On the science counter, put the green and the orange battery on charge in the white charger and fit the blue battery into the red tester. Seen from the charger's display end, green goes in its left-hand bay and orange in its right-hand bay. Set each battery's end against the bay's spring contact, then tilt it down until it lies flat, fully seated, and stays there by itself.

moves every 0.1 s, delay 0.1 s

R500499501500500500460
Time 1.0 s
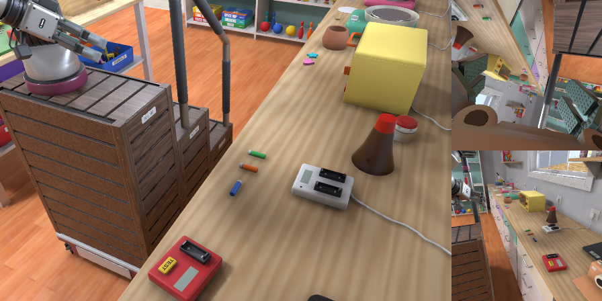C539 R427579439563562546437507577112

R506502501498497501460
R515506502495493502460
R525511502488489503500
R532515501481485503460
R537517501476482503460
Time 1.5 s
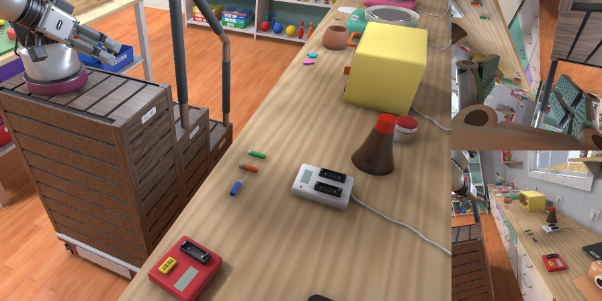C539 R435583439554571545426515565073

R539518501475480503460
R540519501475480502460
R540520500475480501464
R541520501475480499500
R541521501475480498500
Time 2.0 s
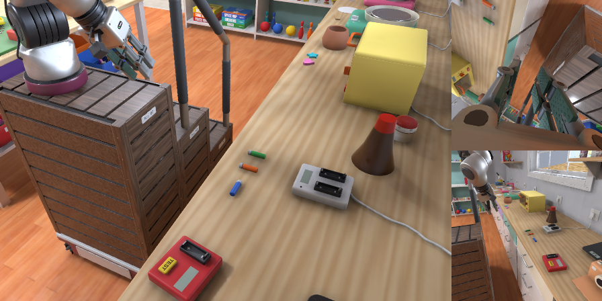C539 R455594438538588528409532525030

R542522501476480498500
R543523501476479498500
R544523501476479497500
R545524501476479496500
R545525501477479495500
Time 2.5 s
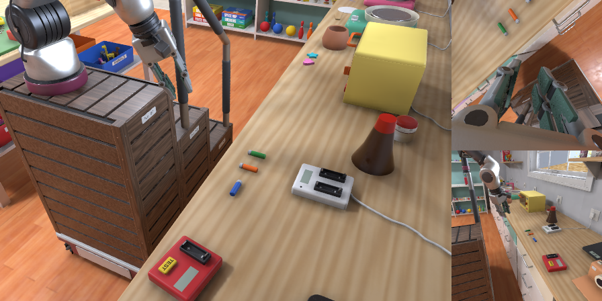C539 R477606438535593504409535476030

R546526501477478494500
R546528501477478494500
R547529501478477493500
R547531502479478493500
R546532501479478492500
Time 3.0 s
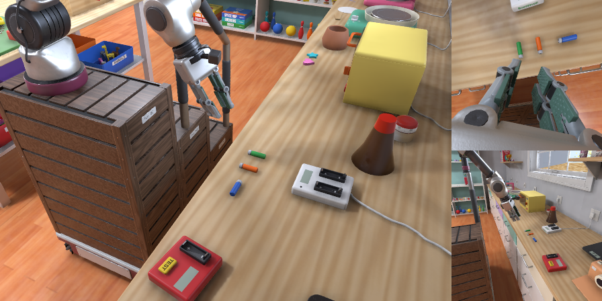C539 R501621437546588486431525433030

R543535502479479491500
R540537500477480491500
R530536500478485494500
R519532500483490498500
R509521500490495500500
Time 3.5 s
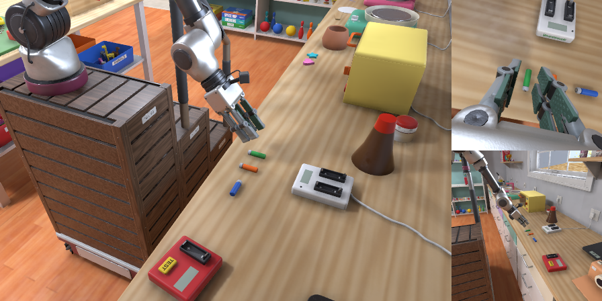C539 R518639437560575474456503410030

R503510500
hold
hold
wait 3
R499497502
hold
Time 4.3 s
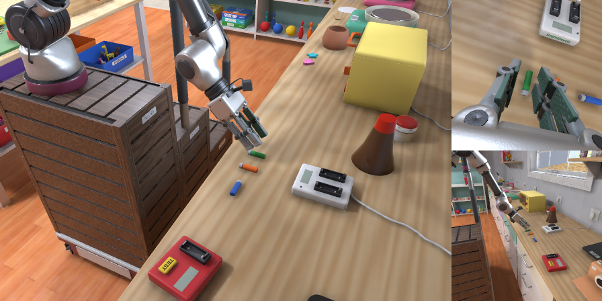C539 R519642437560575472458500409030

hold
R500498501
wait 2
R501504496
R502509492
R501511493499501499500
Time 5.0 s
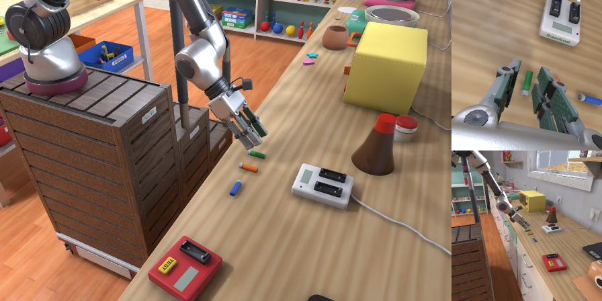C539 R520643436560575472458500409030

R500509499
R499507502500500500500
R499505501
R499501501500500500500
hold
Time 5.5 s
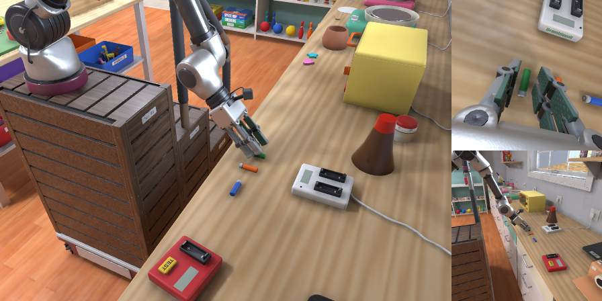C539 R520647435560574472457500410030

hold
R500499501500500500470
hold
hold
hold
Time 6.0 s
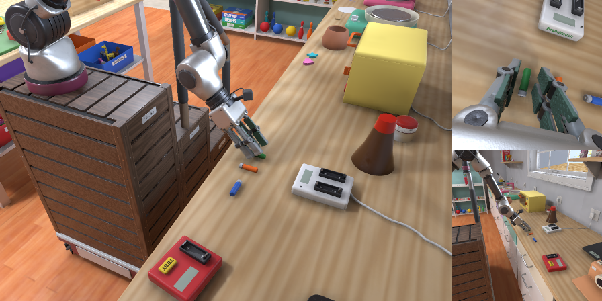C539 R520648435560574472457500410021

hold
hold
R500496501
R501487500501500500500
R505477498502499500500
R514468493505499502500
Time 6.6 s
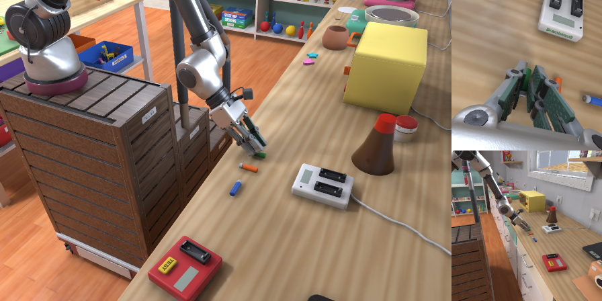C539 R520645435561575472457501410013

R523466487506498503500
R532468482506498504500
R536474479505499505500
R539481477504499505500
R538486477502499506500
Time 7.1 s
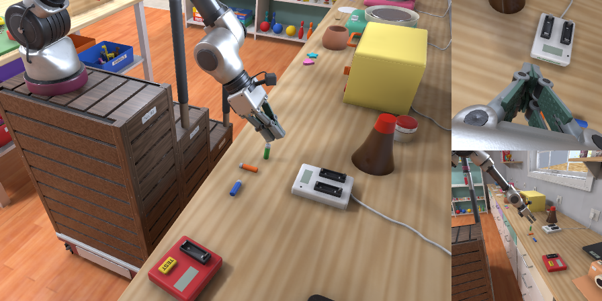C539 R534631426556581481459507409000

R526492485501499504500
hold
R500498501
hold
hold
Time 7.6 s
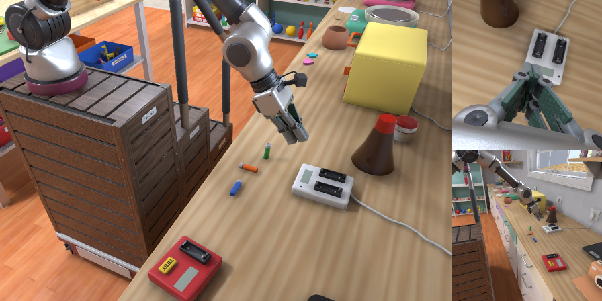C539 R543629421552584483460507409000

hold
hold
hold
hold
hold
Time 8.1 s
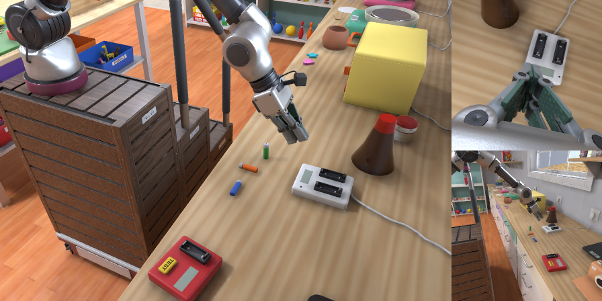C539 R543629421552584483460507409000

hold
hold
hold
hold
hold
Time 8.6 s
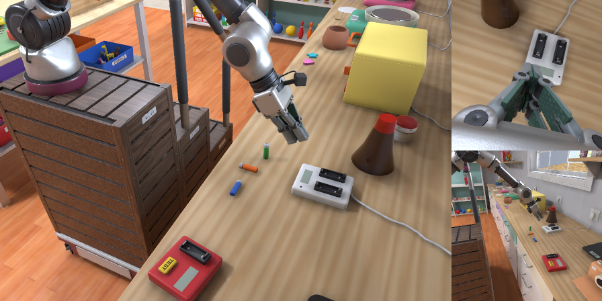C539 R543629421552584483460507409000

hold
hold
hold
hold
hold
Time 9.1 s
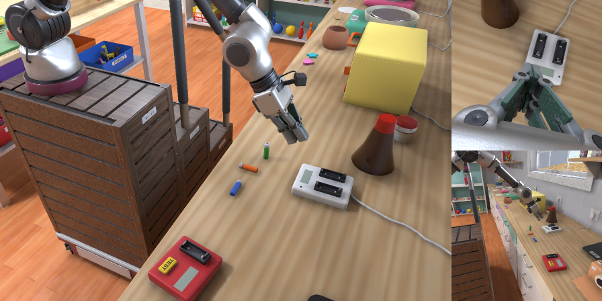C539 R543629421552584483460507409000

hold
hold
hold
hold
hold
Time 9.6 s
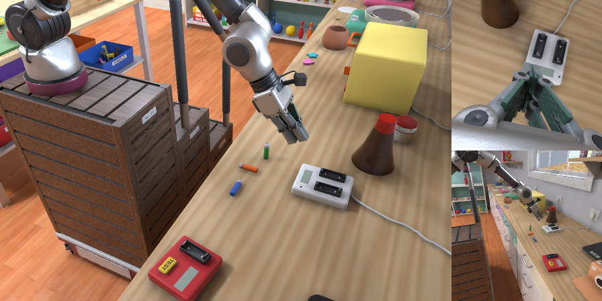C539 R543629421552584483460507409000

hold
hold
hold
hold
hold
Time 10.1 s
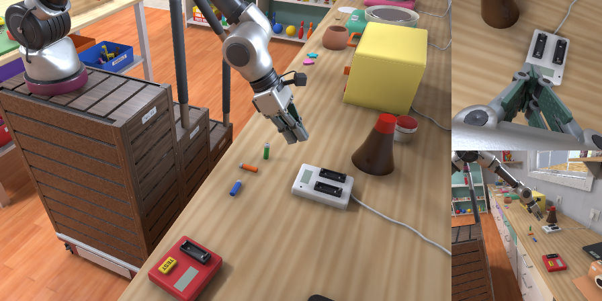C539 R543629421552584483460507409000

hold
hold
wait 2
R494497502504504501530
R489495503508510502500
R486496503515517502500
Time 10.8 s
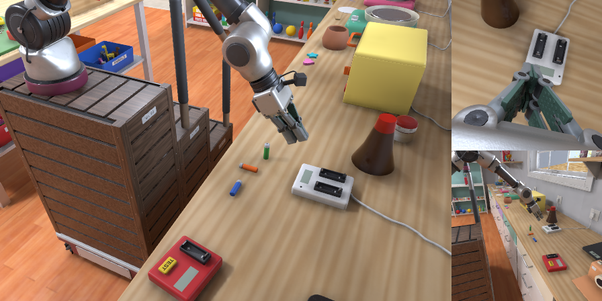C539 R542628421551585484456509410000

R487499504520522502500
R487501504522524502500
R488501505523525502500
R487502504523525503500
R487503503524525504500
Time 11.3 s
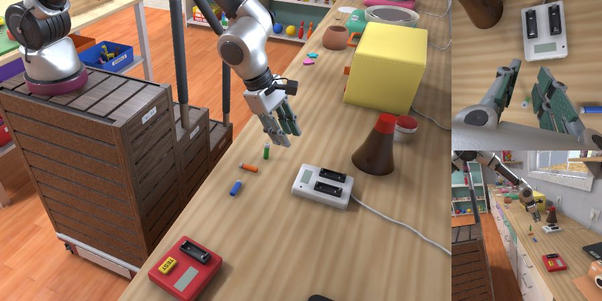C539 R535629423544590496426534442030

R488503504524524504500
R488503504524524504500
R489504504524524505500
R489505503524523505500
R489505503524522506500
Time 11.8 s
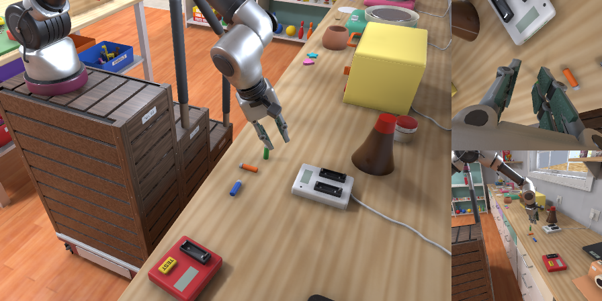C539 R529631424540590515409541495030

R489506503525522506500
R491506504525522507500
R491508503526522507500
R493508503526521507500
R493510502525519507500
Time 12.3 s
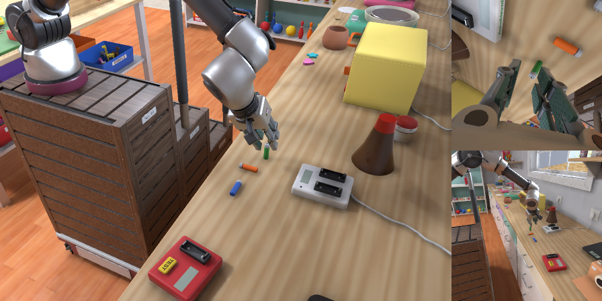C539 R525635425541583538414522545030

R495511502521515506500
R496511502515510505500
R498507502508505503500
R499502502
hold
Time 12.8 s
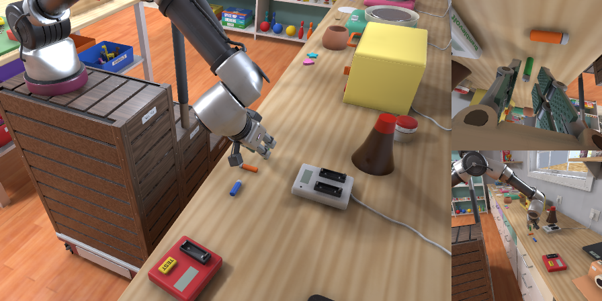C539 R523640426543574551424500565030

hold
hold
R500505502
R501511503
R501513503
R500509502
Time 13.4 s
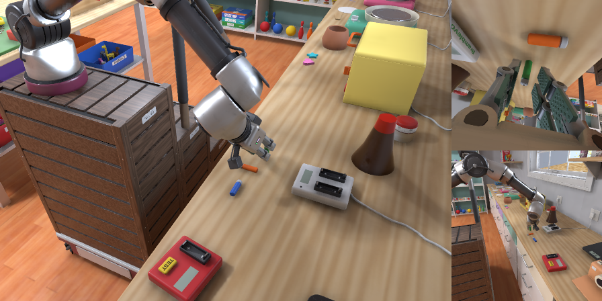C539 R523643426543575551423500564030

R499506502
R499504501500500500470
R500502501
hold
hold
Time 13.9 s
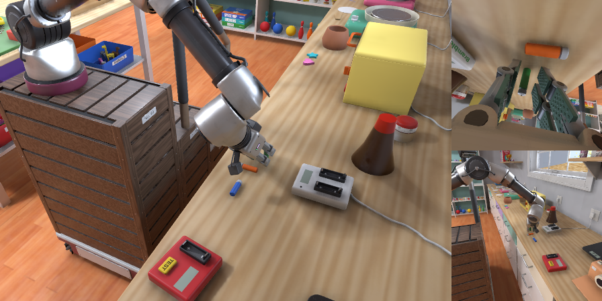C539 R523647427543574551423500564024

hold
hold
R500496501499500500500
R501490501495497498500
R502482500490493497500
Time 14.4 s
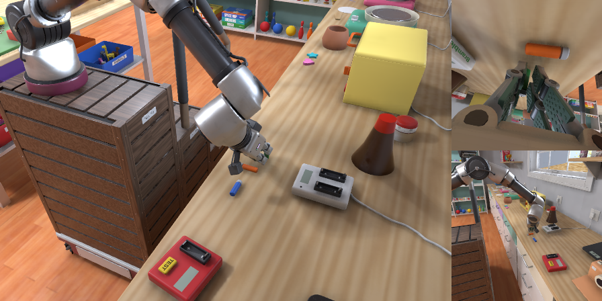C539 R524645427543575550423502563013

R505477498483487495500
R508475497478482494500
R512477496475478493500
R516479494474478493500
R519482492474478493500
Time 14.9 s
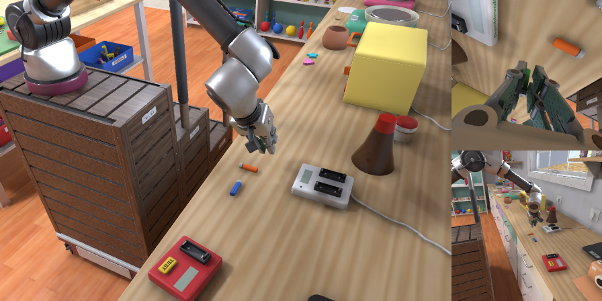C539 R528635424538586533409528531013

R520485492474478493500
R522487491474477494500
R523488490474476494500
R525490490474476495500
R525493490475476495500
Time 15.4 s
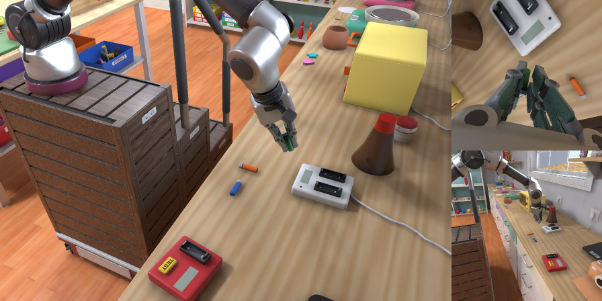C539 R540629419538592510411539477013

R526495490475476496500
R526496489475476496500
R526498490475476497500
R526500489475476498500
R526501489475475499500
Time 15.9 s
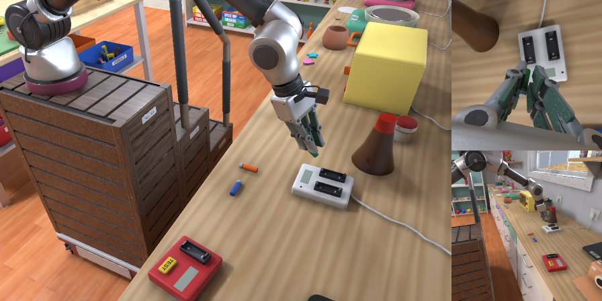C539 R553628413543589488433523429013

R526504489476476499500
R523506491481481499500
R518508493486487499500
R510505496492493499500
hold
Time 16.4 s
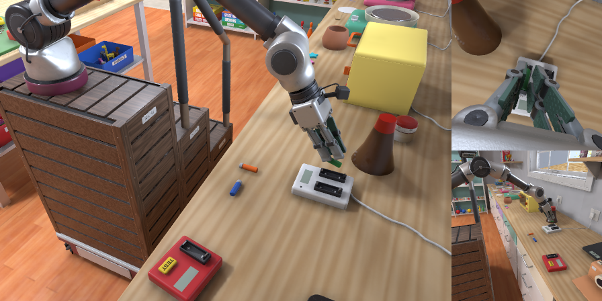C539 R563631408549584477457500410013

hold
hold
hold
R500506499
R501513498500501500500
R501515498500501499500
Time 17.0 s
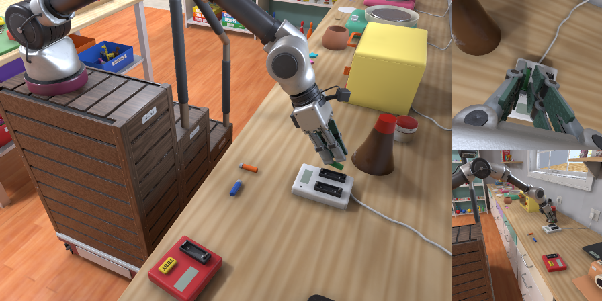C539 R563634407549584476457500410013

R501511500499501498500
R500507501498500497500
R500504502498500496510
R499501501499500497508
hold
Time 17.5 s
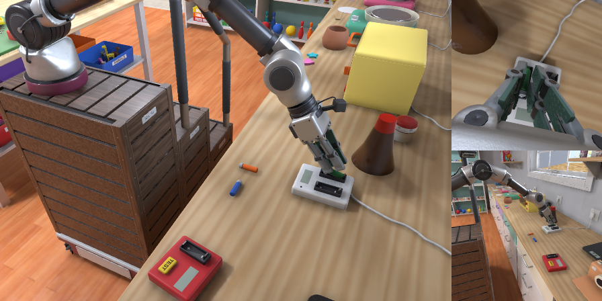C539 R564638407553581474457500410013

hold
hold
R498494502502500505500
R496491503505500511500
R495492504506499514500
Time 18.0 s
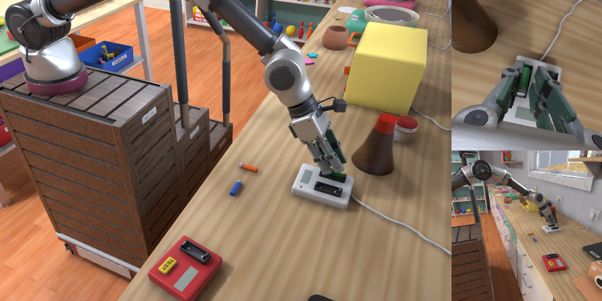C539 R563637407547585477456500410021

R495497504506499513500
R497499503504500508500
hold
hold
R499498501500500500479
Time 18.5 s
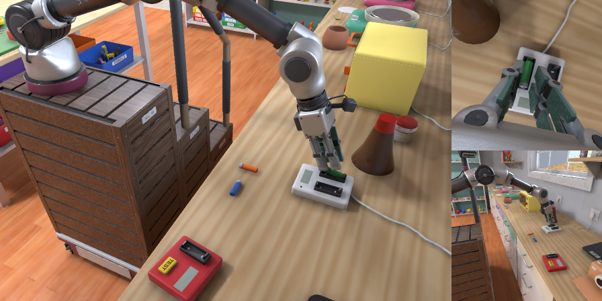C539 R562637408537591483457500410021

hold
hold
hold
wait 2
R500499501
R501503501
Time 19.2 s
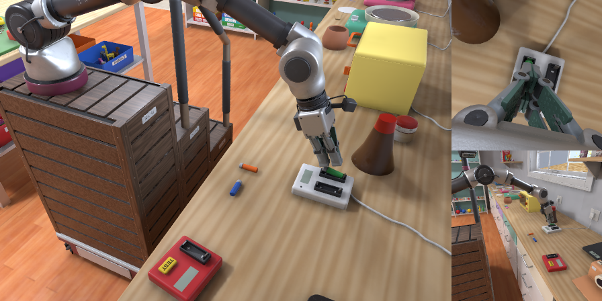C539 R562637408537591483457500410000

R502507500
R502508500
R502511500
R503514500
R503516500
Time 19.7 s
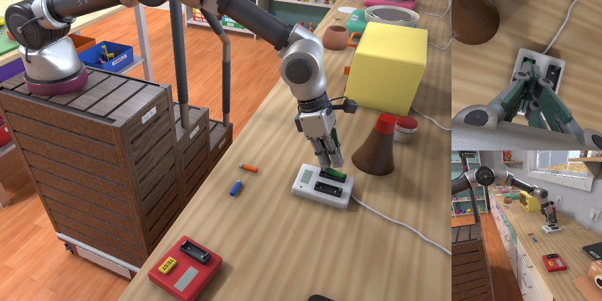C539 R563638408537591483457500410000

R503514499
R502511499
R502512499
hold
hold
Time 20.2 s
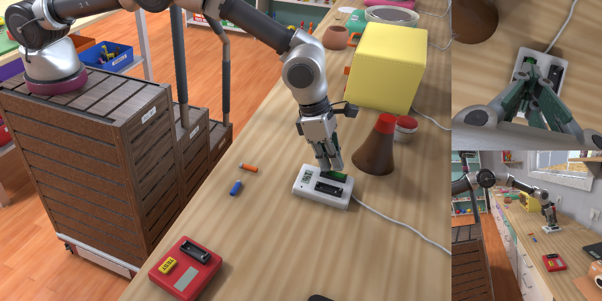C539 R563640407536592483457500410000

R499501501499499498500
R495490502498499496524
R481479505498499494500
R467471510498499493500
R455475513499499493500
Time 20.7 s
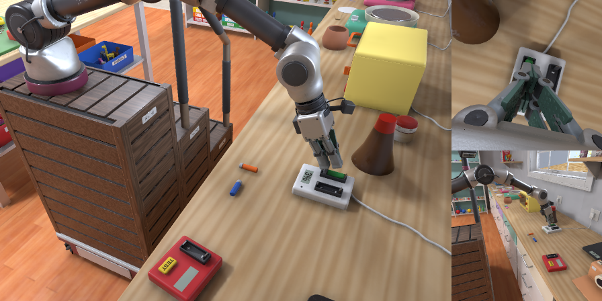C539 R559635408541589482458501409000

R451486515499500494500
R450496514498500494500
R450501515498500494500
R450507515497500495500
R450511514497501496500
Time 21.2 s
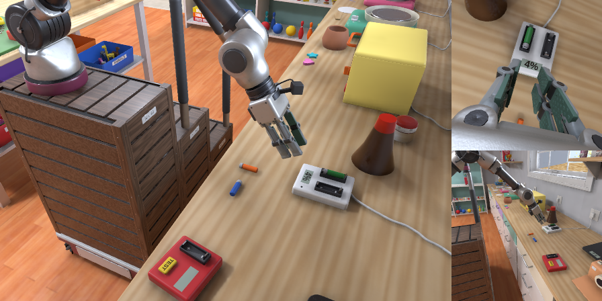C539 R535631415552583479459503409030

R453518514497501497500
R457522512497501497500
R468525509497501498500
R480523505498501500500
R492514502
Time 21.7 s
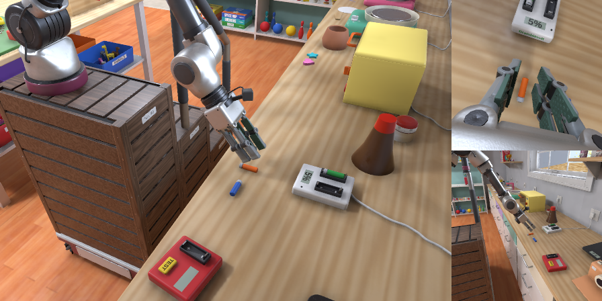C539 R514641421556578474457501410030

R497505501
hold
hold
hold
R501503501
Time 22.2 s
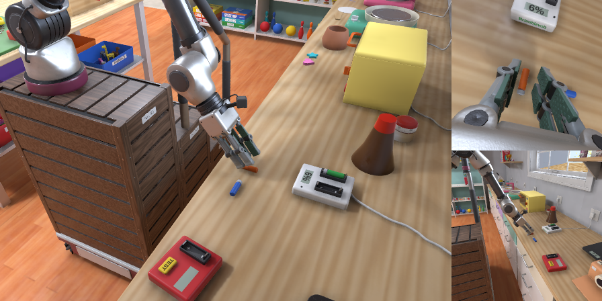C539 R513644421555579474457500410030

R502507501
R502508501
R500505501
hold
hold
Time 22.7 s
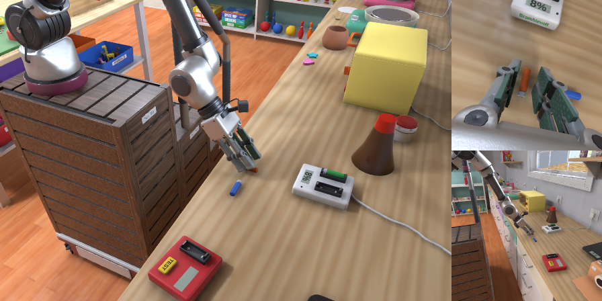C539 R514648421555579474457500410030

hold
R500499502500500500470
hold
hold
hold
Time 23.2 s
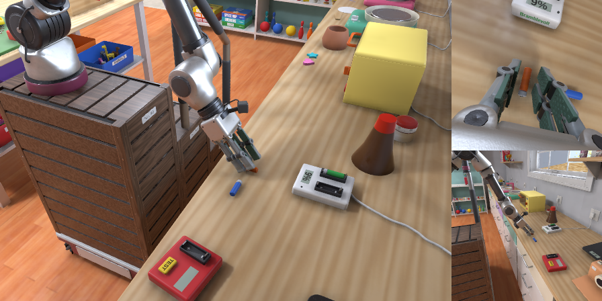C539 R514648421555579474457500410030

hold
hold
hold
hold
R500492500
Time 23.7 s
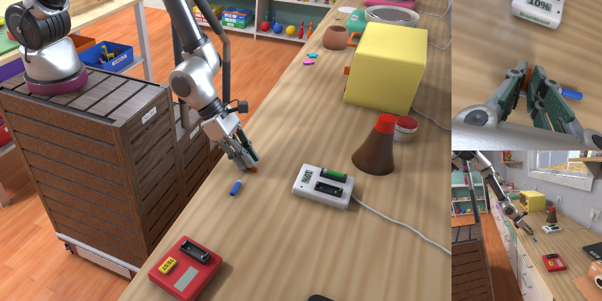C539 R514648421555579474457500410013

R502482499
R510472496502500502500
R520466490504499504500
R530466484504499506500
R535471481504500506500
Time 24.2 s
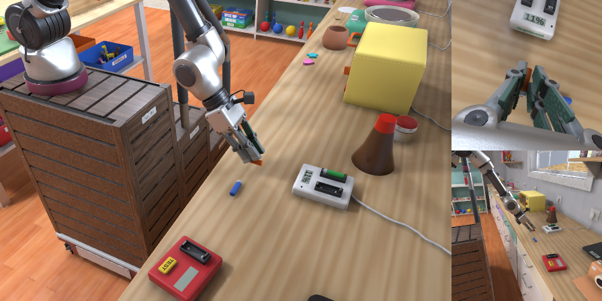C539 R519637418552582477458501409013

R539479479503500506500
R541484477503500506500
R542489477502500507500
R543492477502500507500
R543497477502500506500
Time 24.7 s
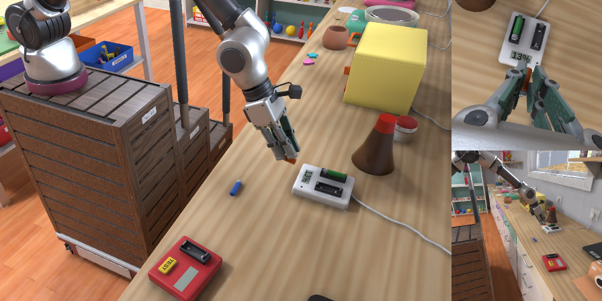C539 R539629406541589482457501410013

R544500476501500505500
R539504479500500503500
R531506484
R520505490
hold
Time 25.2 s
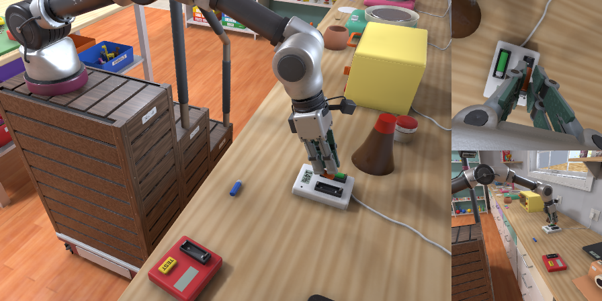C539 R558632395535592484457500410013

hold
hold
R500498501
hold
hold
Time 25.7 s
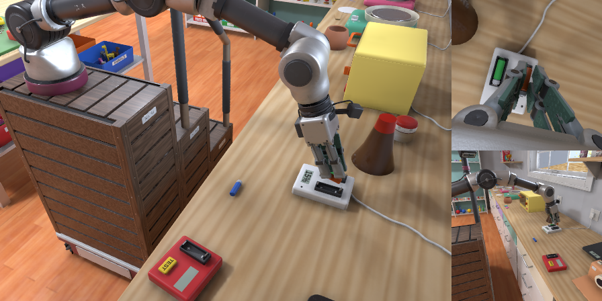C539 R560632395536592483457500410013

R499506502
R498514502500499500500
R499516502
R500511501499500498500
R500507501498500497500
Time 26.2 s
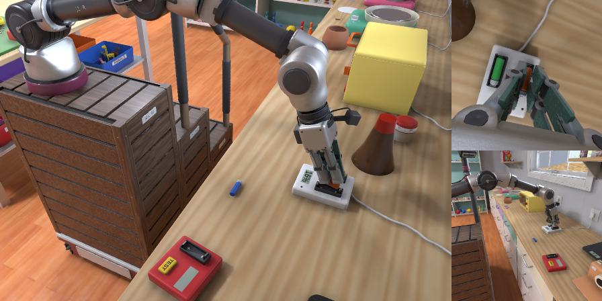C539 R559637395536592484458500409013

R499504501498500496510
R499500501499500497509
hold
hold
hold
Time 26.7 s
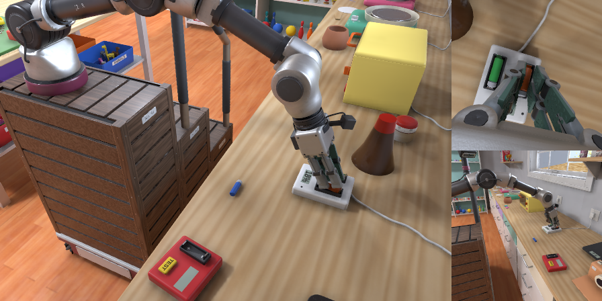C539 R559639395540590482458500409023

hold
R499498502
R496493504500500501500
R493488505500501502500
R492489505500501502500
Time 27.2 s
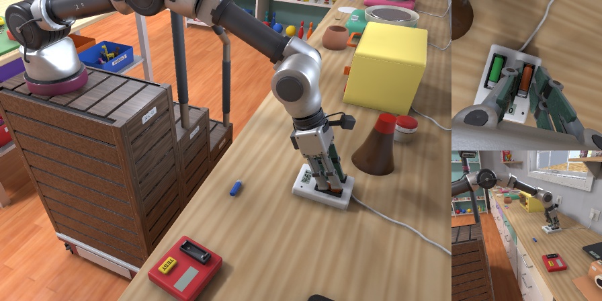C539 R559638395539590482458500409022

R494495504501501502500
R496499502501501502500
R499499501
hold
R499499502500500500479
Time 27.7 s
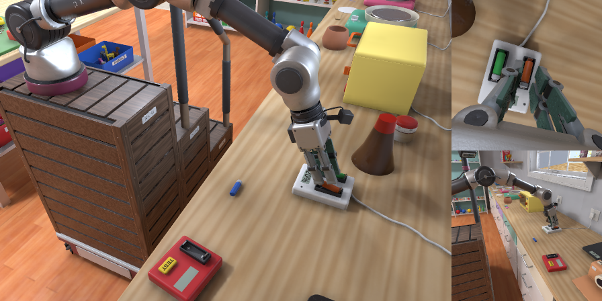C539 R557637396536591482456500410022

R499498501
hold
hold
hold
hold
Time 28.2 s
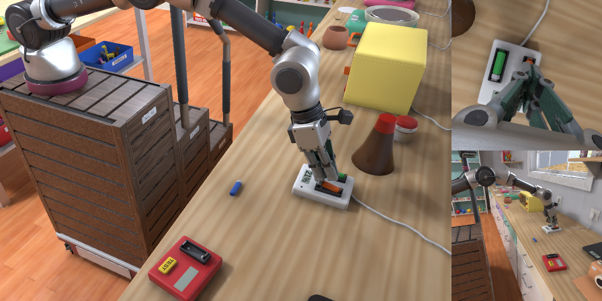C539 R557637396536591482456500410000

R500499501
R501502501
R502506500
R503508500
R503511500
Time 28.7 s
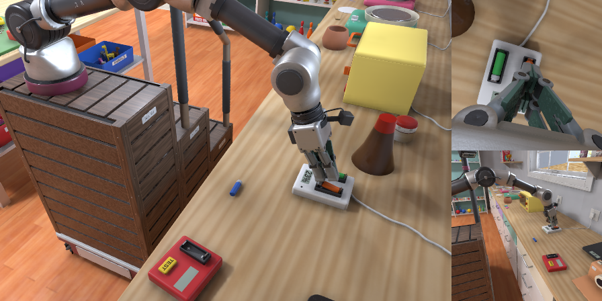C539 R557637396536591482456500410000

R503513500
R503514499
R503509499
R503511499
hold
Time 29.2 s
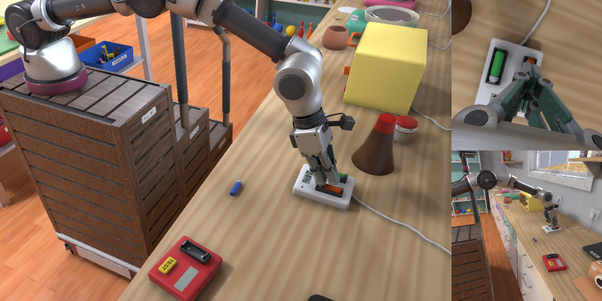C539 R558640396535592483456500410000

hold
R501501500500505499500
R497491500500512500524
R486481502501521501500
R475474505502529502500
